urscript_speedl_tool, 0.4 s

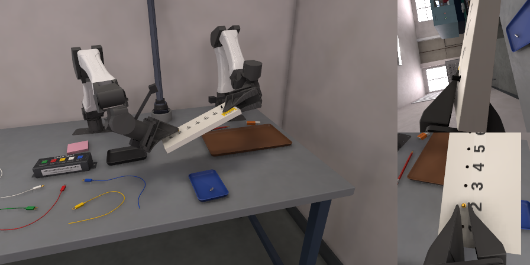R -91 326 710, 79 54 29, 47 -22 -86, 14. L 76 286 724, -37 11 -92, 36 93 -3, 16. Camera 469, -2 44 90, 100 4 0

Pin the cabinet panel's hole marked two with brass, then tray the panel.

speedl(in_tool([0.013, -0.007, 0.003, 0.00, -0.01, -0.03]), a=5) # right
rq_move(209) # right
speedl(in_tool([0.000, 0.000, 0.000, 0.00, 0.00, 0.00]), a=5) # left
rq_move(235) # left
